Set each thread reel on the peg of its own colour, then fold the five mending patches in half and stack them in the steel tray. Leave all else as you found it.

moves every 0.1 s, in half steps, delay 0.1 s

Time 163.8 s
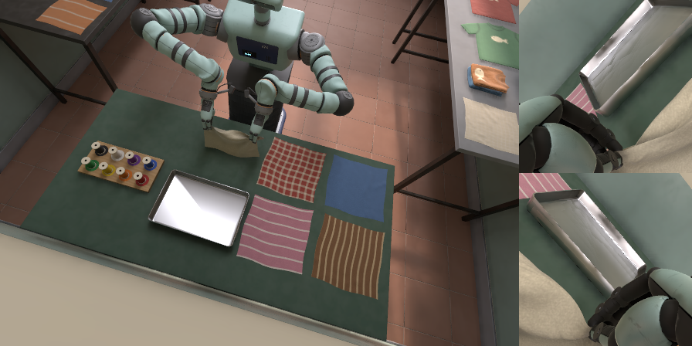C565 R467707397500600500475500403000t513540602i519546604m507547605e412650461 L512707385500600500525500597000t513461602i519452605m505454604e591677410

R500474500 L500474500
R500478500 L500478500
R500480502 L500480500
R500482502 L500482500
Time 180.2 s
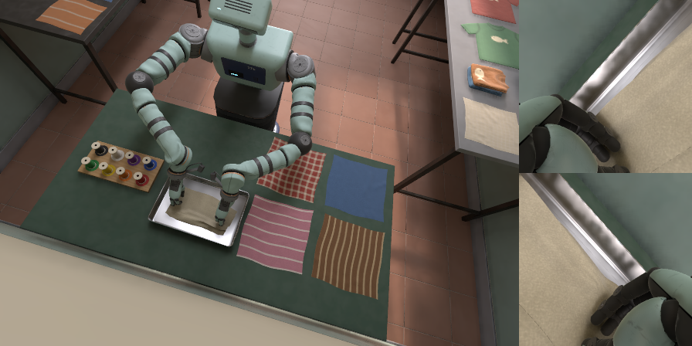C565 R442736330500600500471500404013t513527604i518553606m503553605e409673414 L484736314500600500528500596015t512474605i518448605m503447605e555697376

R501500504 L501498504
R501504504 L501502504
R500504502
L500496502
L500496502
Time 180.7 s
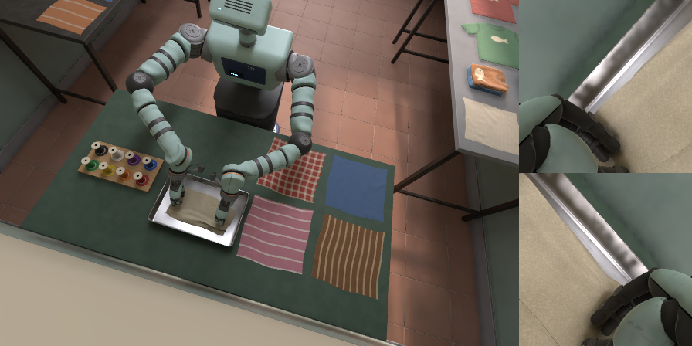C565 R442737330500600500471500404013t513526604i518553606m503553605e409674414 L484737314500600500528500596015t512474605i518448605m503447605e555697376

hold
R501498504
R501500504
R501500504 L503498504
R501500506 L503500508
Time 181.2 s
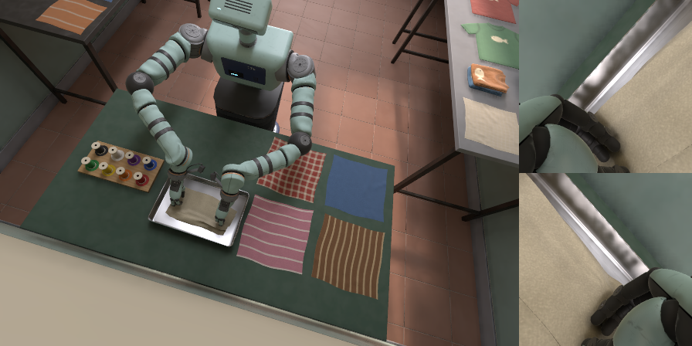C565 R442738330500600500471500404013t513526604i518553606m503553605e409674414 L484737314500600500528500596015t512474605i518448605m503447605e554697376

R502502510 L502500510
R502502514 L502498512
R502502516t500499500 L504498514
R502500516 L504498514
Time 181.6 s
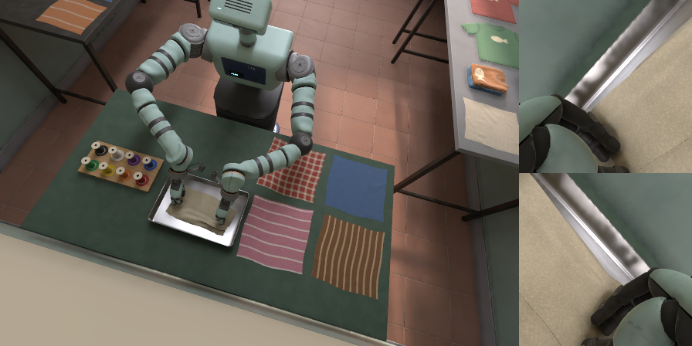C565 R443738332500600499471500404013t513527604i518553606m503552605e408674415 L484737316500600500528500596015t512474605i518448605m503447605e556698376

R504500516 L504500514
R504500514 L504500516
R504500516 L504500516
R502500516t500499501 L504500514m500501500
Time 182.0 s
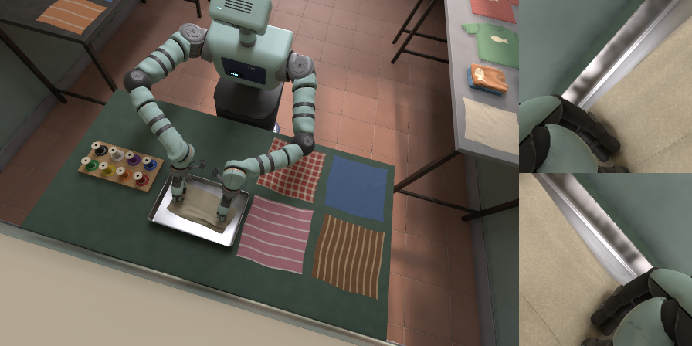C565 R443738334500600499471500404014t513526604i518553606m503552605e407673416 L485738318500600500528500596015t512474605i518447605m503447605e558699376

R502500512i500500499 L502500512
R502500510 L502498510
R501500508 L501498508
Li499500500
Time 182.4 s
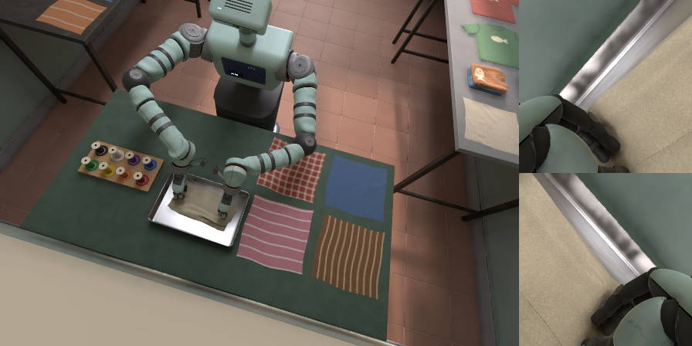C565 R444738337500600500471500404013t513527605i518552605m503552605e406672416 L486738320500600500528500596014t512474605i518448605m503448605e560699376

R501500504t499498500i500500501
hold
Rt499497500m500501500
hold
R500500500 L500500500
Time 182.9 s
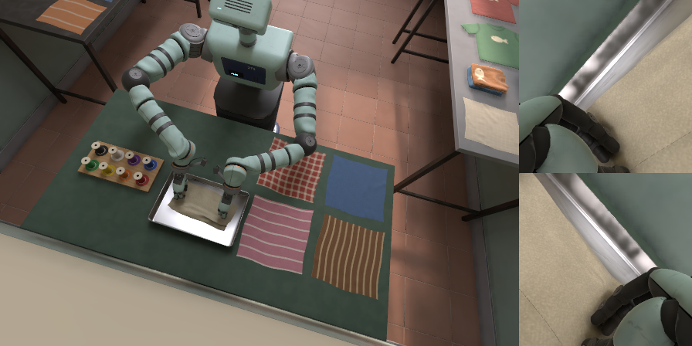C565 R444738337500600500471500404014t512526604i518552605m503553605e405672416 L486738321500600500528500596014t512474605i517448605m503448605e560699376

R497500496 L500500498i501499500m500499500
R497500492i500501500 L499498496
R497498490t500499500 L499498494
R496498488i500502500 L499500492m500499501
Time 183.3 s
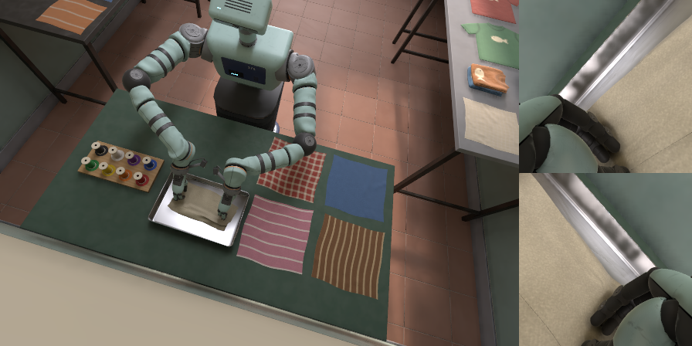C565 R444738336500600500471500404014t512525604i518551605m503553605e406672416 L485738320500600500528500596014t512474605i518448605m503447605e559699376

R496498486 L497500492i500499501
R496498486 L497498492
R496500486 L499498492
R496500488t501501500 L499500494i500498500
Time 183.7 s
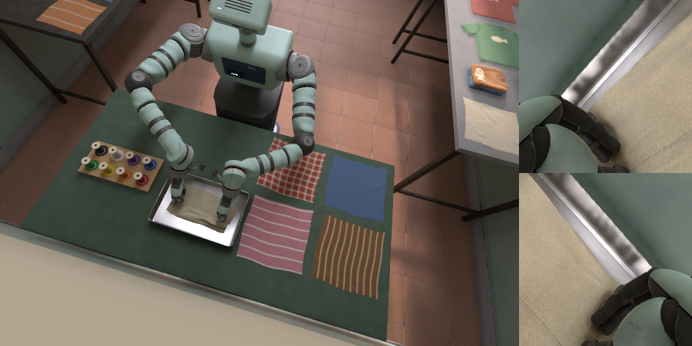C565 R443738332500600500471500404015t512525604i518552605m503553605e408673415 L485738318500600500528500596014t513474605i518448606m503448605e558699376

R497500492t501506499i500497500m500499500 L499500494
R499500496t501511497i500494498m500497499
R500500498t501512497i500493498m500496499
Rt501506498i500496499
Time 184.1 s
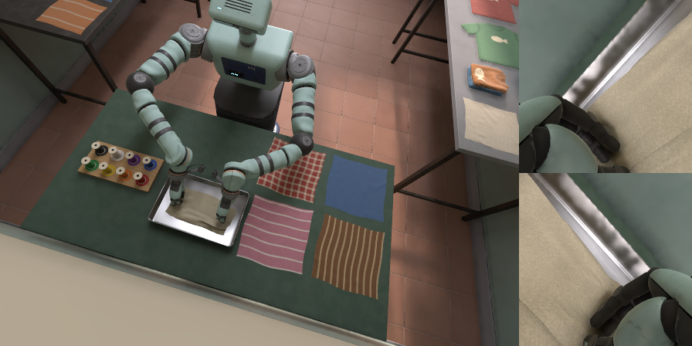C565 R442738331500600500471500404005t513532603i518548604m503551604e409674414 L484738317500600500528500596014t513474605i518447605m503448605e556698376

Rt500500501i500500501m500499500
Rt500497501i500502501
Rt500496501m500501501 Lm500498501
Rm500500501
R500492502t499497501i500502501m500500501 L500490502t500501500m500497501
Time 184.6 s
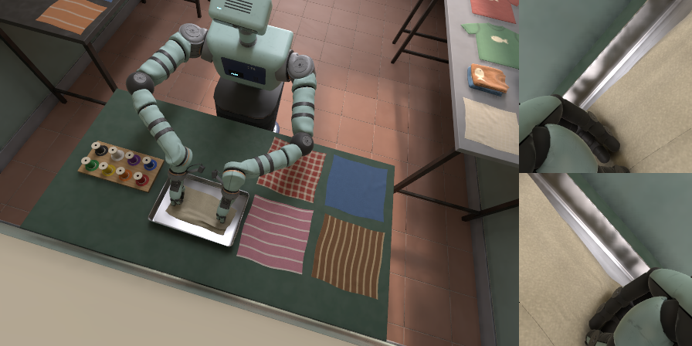C565 R442738330500600500471500404002t513533603i518547604m503549604e409674414 L484738317500600500528500596014t513474605i518447605m503448605e556698376

R500476502t499496501i500503501m500502501 L500476502m500497500
R500464502t499493502i500506501m500505501 L500464502t500502500i500498500m500497500
R501458504i500506500m500505500 L501458504i500499500m500499499
R502454512t500494500i500506500m500505500 L503458510t500503500i500498500m500498500
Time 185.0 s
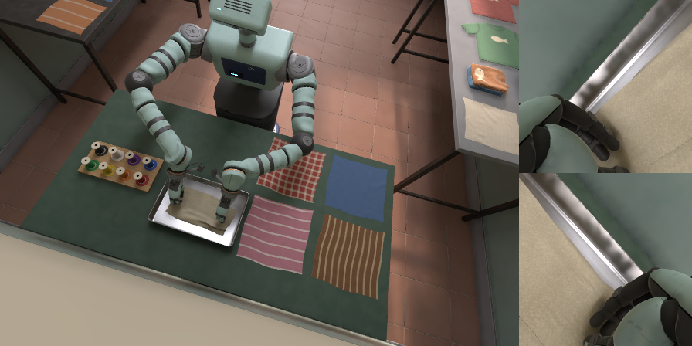C565 R442734330500600500471500404010t513529604i518550605m503551605e409672414 L484734316500600500529500596017t512475605i518446605m503445606e557696376

R505450521t500496500m500504500 L507456521500502500500m500499500
R509452543500500502500t500496500i500503500m500503500 L513454543t500504500i500496500m500497500
R513454569t500495500i500504500m500504500 L522454567m500497500
R517464586500502500500t500495500i500504500m500504500 L527464585t500504500i500496500m500496500
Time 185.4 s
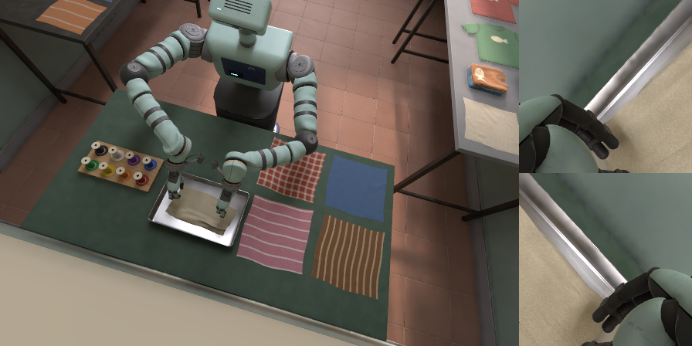C565 R443724335500600500471500404021t512523605i518556605m503557605e406664417 L486725321500600500529500596023t512478605i518443605m503443605e560693375

R520480594t500494500i500506500m500506500 L530478592t501505500i500496500m500495500
R521494596t500496500i500504500m500504500 L530492592502502498500i500496500
R521498598t501493500i500507500m500507500 L530498592t500506500i500494500m500494500
R520500594502502500500t501496500i500503500m500503500 L528498591t500504500i500496500m500497500
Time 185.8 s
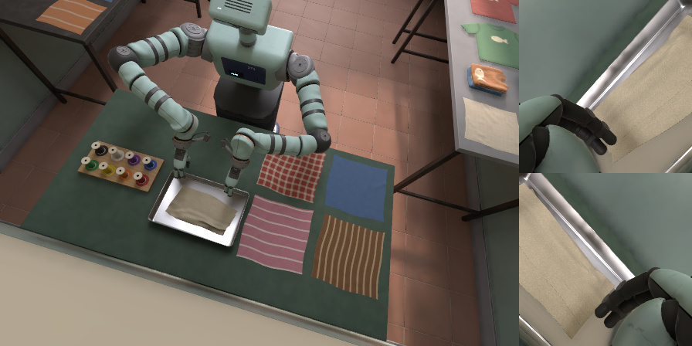C565 R447719355500600498471498404033t512517605i518562605m503562605e398657425 L492720340500600499530501595033t513483605i518438605m503438605e572691376

R520502590t500493500i500507500m500507500 L525500587t500507500i500494500m500494500
R519504582t500497500i500503500m500503500 L522502580502502500500t500503500i500497500m500497500
R517508570500502502500t500494500i500506500m500506500 L517506570500502500500t500506500i500494500m500494500
R515510560498502502500t500497500i500503500m500503500 L513510559500502500500t500503500i500497500m500497500
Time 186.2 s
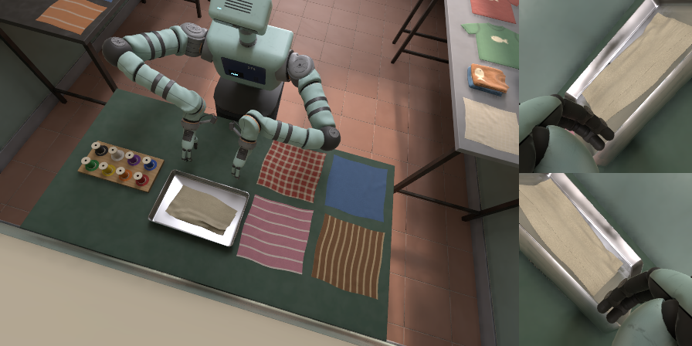C565 R452720374500600498470498405046t513510605i518569605m503569605e395653430 L498720359500600498531502595045t513489605i518432605m503432605e580689378

R512510551t500495500i500504500m500504500 L512510551500502500500t500505500i500496500m500496500
R510508541500500500500t500496500i500503500m500503500 L511510543498500500500t500504500i500497500m500497500
R509506535498500500500 L507508535498500500500i500497500m500497500
R506504525 L504504526
